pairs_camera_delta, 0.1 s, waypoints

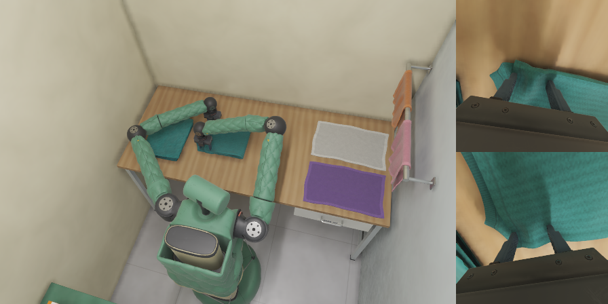R -150 -31 2245, 10 54 84, 96 19 -23, 59. L -94 -199 2345, 10 53 84, 96 19 -23, 60. Base. Camera 2698, -10 -53 -84

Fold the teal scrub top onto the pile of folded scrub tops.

R: position x=+5 y=+2 z=+1 rotation rx=+0.1 ry=+0.3 rz=-0.1 grip=-10 | L: position x=+5 y=+3 z=+1 rotation rx=-0.4 ry=+0.4 rz=-0.4 grip=-8 | base forward=+0 left=+0 turn_left=+0.0
